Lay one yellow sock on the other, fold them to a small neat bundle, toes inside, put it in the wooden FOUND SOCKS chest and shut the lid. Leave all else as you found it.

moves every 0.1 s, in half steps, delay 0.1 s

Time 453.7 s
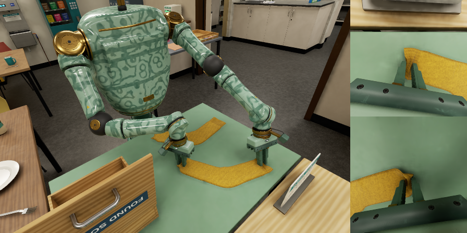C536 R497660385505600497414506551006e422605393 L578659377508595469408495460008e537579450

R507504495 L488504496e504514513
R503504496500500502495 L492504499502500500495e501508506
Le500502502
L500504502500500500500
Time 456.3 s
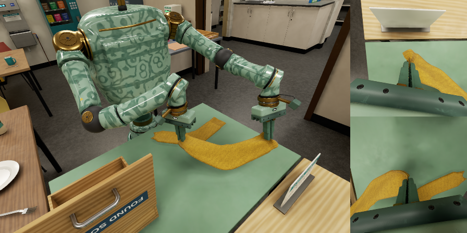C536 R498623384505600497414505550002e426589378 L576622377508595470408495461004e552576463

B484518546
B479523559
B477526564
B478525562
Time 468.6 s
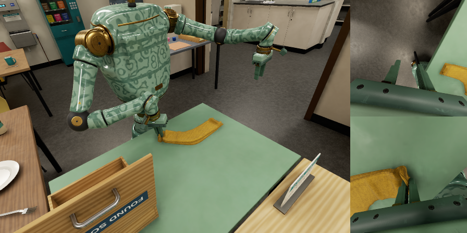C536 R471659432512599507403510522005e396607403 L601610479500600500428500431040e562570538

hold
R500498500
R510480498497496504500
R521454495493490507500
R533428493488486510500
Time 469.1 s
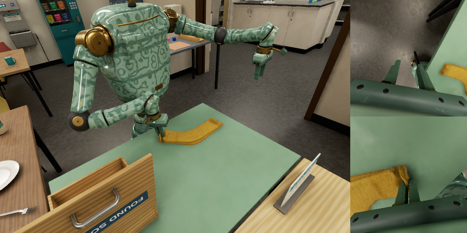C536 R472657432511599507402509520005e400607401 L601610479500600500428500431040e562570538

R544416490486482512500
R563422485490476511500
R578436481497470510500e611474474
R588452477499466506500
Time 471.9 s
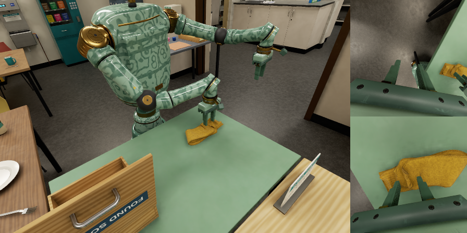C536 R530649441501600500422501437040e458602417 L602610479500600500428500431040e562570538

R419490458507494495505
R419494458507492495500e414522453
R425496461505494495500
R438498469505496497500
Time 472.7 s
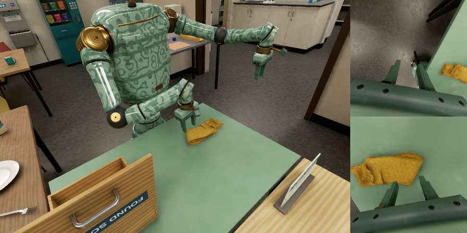C536 R507646428508599507426510433052e434607403 L602610479500600500428500431040e562570538

R498500500500500500500
hold
hold
hold
R498516486
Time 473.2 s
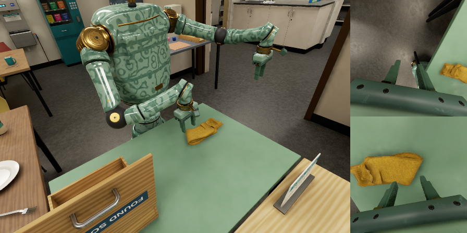C536 R506646428508599507426511433055e434607403 L602610479500600500428500431040e562570538

R498532473
R496544475
R498544486500500500500
R499542494
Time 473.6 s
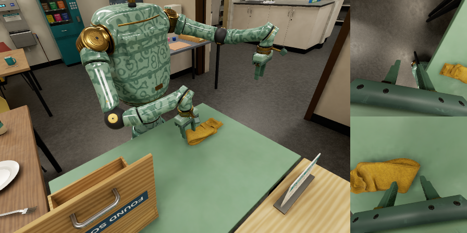C536 R506654424508599507426510433055e432608404 L602610479500600500428500431040e562570538

R500536498e493512517
R498526500
R498514502500500500486
R503506505
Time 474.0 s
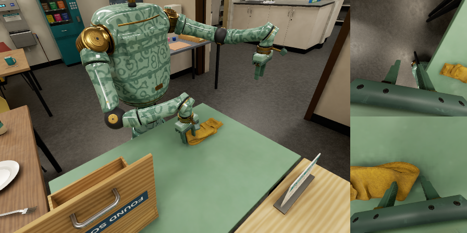C536 R506659423508599507426511433041e431610407 L601610479500600500428500431040e562570538

R507506507500500500485
R509506509
R507506509498500502490
R509506509498500502490
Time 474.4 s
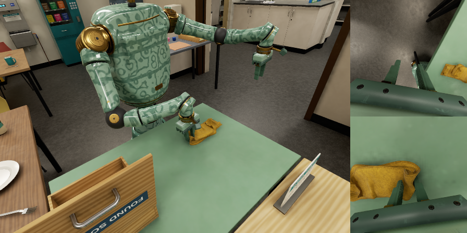C536 R508659425509599507427511433017e432610408 L601610479500600500428500431040e562570538

R509506509500500502491
R508508511500500502491
R506508511500500502495
R505508507
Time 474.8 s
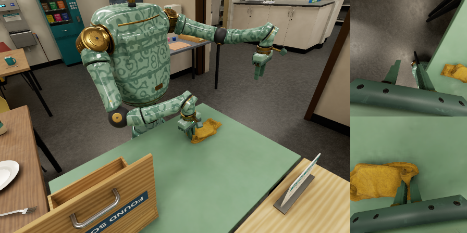C536 R510659427508599507427510433006e435610409 L601610479500600500428500431040e562570538

R501508504
hold
R499504504500500500500
R505482507494500499500
R514458512486500498500
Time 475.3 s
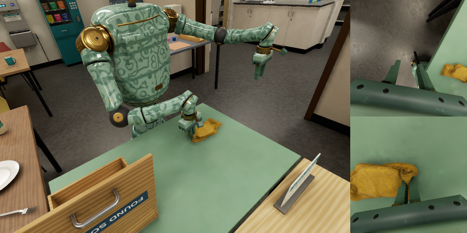C536 R510659427508599506427510433006e436610409 L601610479500600500428500431040e562570538

R529432522482502499500
R542422532482502499500
R560434545488500502500e586476535
R575456555493500505500e594474550
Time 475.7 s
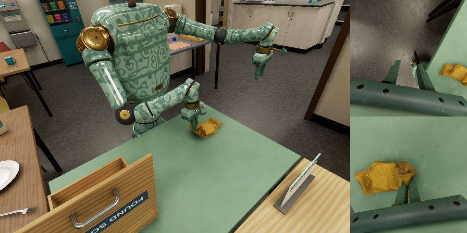C536 R517645432509599494426503433006e448606412 L602610479500600500428500431040e562570538

R580478558
R577494556498500500500
R571506553 L498498500
R562514548
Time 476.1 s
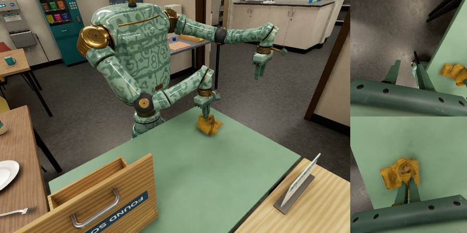C536 R533642444506600492426499432006e465600424 L602610479500600500428500431040e562570538

R547526535
R533536525
R520542515
R515540510500500498516
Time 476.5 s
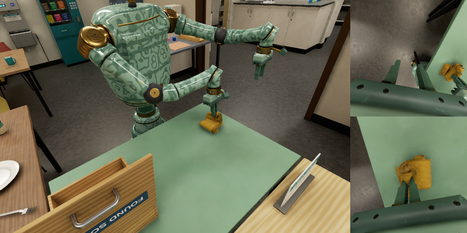C536 R542646451506599492426499432006e470596430 L602610479500600500428500431040e562570538

R513528510
R512510512500500500524
R512500512
R510494512
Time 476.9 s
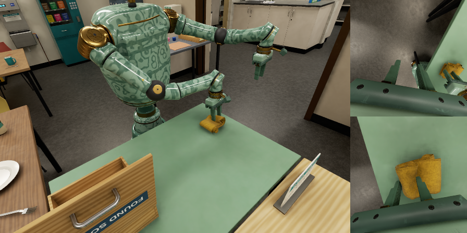C536 R545652453506599492426499432044e474594434 L602610479500600500428500431040e562570538

R504478503500500498500
R493460493502500498503
R473456476508500497500
R453462461515500496507
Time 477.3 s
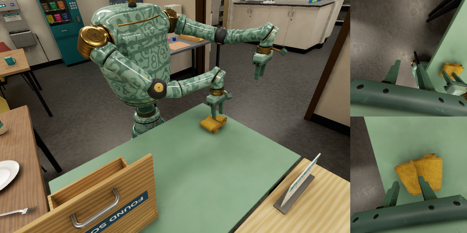C536 R545647453507599493426501432047e472595431 L602610479500600500428500431040e562570538

R443474449519500495500
R441486447521500493504
R450494456519500495500
R462496468515500496500
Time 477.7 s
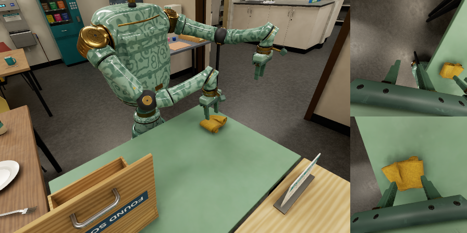C536 R534642443512599506427513433058e458602418 L601610479500600500428500431040e562570538

R480498485508498499500
R493500495
R498500500
hold
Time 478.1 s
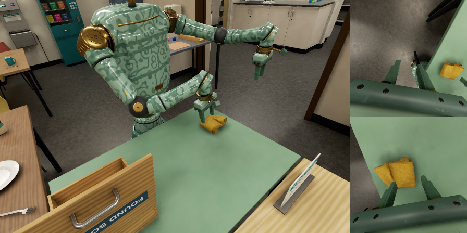C536 R531642440513598512427517433058e455603416 L602610479500600500428500431040e562570538

R500504502
R506524511
R511546522
R509556520
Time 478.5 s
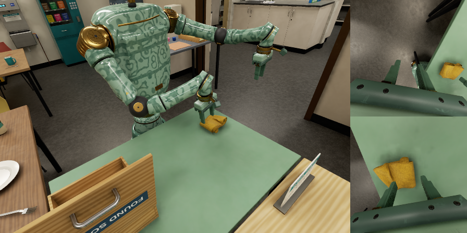C536 R532645442513598512427517434058e456604418 L601610479500600500428500431040e562570538

R504554511
R500550502
R498546500
R500530500
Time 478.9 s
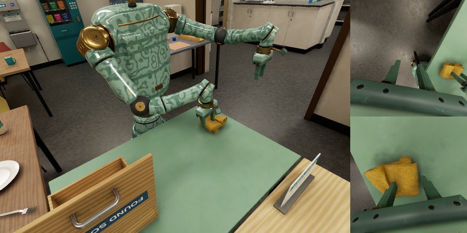C536 R533656444513599512427517433058e455606420 L601610479500600500428500431040e562570538

R500516500500500500488
R502510502
R503508505500502502487
R505508507
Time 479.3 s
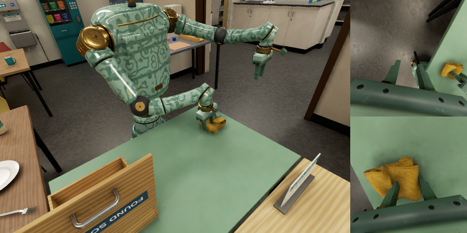C536 R534658444514598513428519434036e456606421 L601610479500600500428500431040e562570538

R505510505498500502490
R507510507498500502490
R505512507498500502490
R507512507500500502490
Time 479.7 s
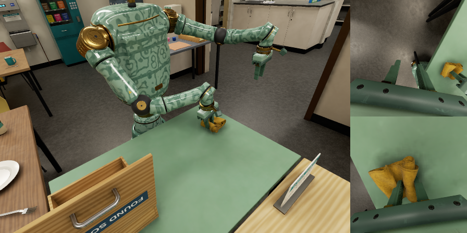C536 R535658446514598512427519434020e457605422 L601610479500600500428500431040e562570538

R505512507499500504490
R507514507499500504490
R507514509500500502493
R503514507500500502493
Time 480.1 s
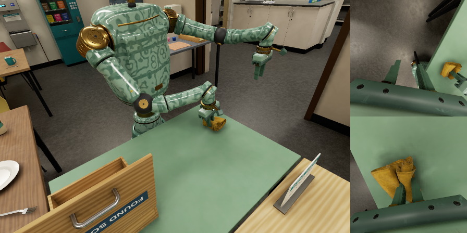C536 R537658447513598512427518434013e459604424 L601610479500600500428500431040e562570538

R500514502500500502494
R498514502500500502494
R500510502498500502494
R508490511495500505500
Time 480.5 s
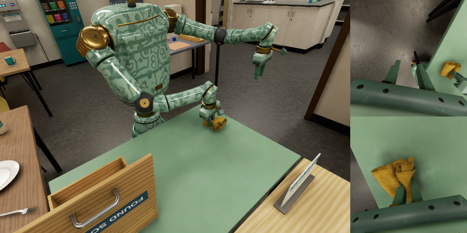C536 R537658447513598512427518434012e460604424 L601610479500600500428500431040e562570538

R519462521493500509500
R528430526490500511500
R525406524490500511500
R503394505492500511500e534468515
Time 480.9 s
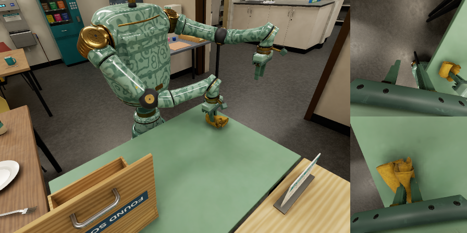C536 R542648451508599507426510433011e469597429 L602610479500600500428500431040e562570538

R477396478493500507500e511478479
R456406455495500505500e494478434
R442418441e485458393
R433428434497500506500e476440373
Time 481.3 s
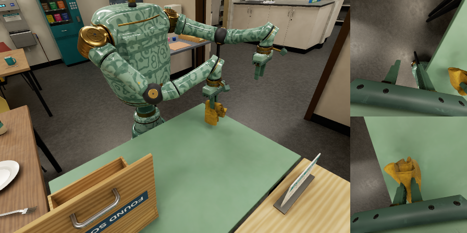C536 R536628446504600502426504433011e469592417 L601610479500600500428500431040e562570538

R427436431e466428372
R424444428499500506500e454430384
R420450428
R418458425
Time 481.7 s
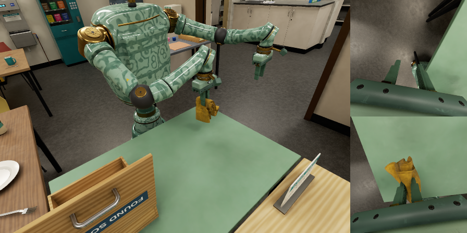C536 R522615432502600500426502433011e460579393 L602610479500600500428500431040e562570538

R416466423499500504500
R415476421
R415486421e407488448
R413492418e401498459
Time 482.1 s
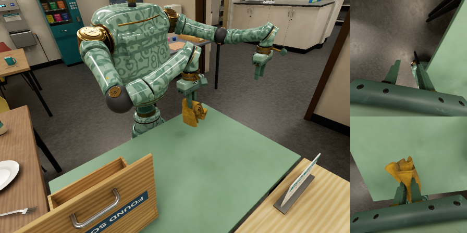C536 R506609415501600500426501433011e442574380 L602610479500600500428500431040e562570538

R413494418e396496466
R413494418e393492474
R413496420
R413496418
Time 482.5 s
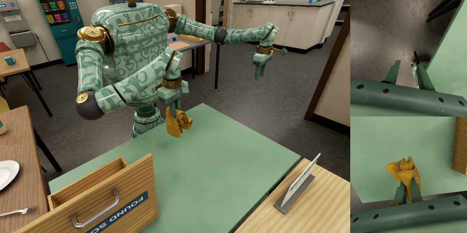C536 R489607399501600500426501433011e420573374 L601610479500600500428500431040e562569538

R411498418
R413498418
R415496421e406484508
R415496421
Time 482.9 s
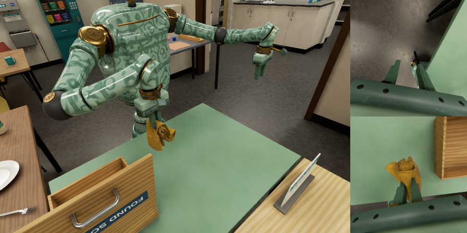C536 R471607381501600500426501433011e399570374 L601610479500600500428500431040e562570538

R415498421
R415496419
R415496421498498502500
R417496421
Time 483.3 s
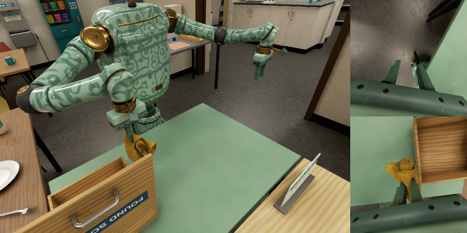C536 R454606365501600501426501433011e381562377 L601610479500600500428500431040e562570538

R422496426
R436496440
R452496455
R475498476
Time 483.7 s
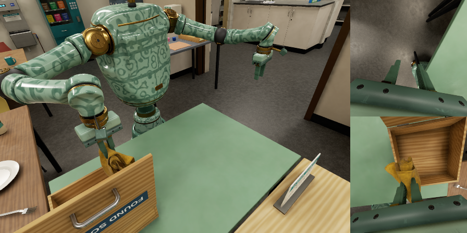C536 R440606350500600500426500433011e373549380 L601610479500600500428500431040e562570538

R491498493
hold
hold
hold
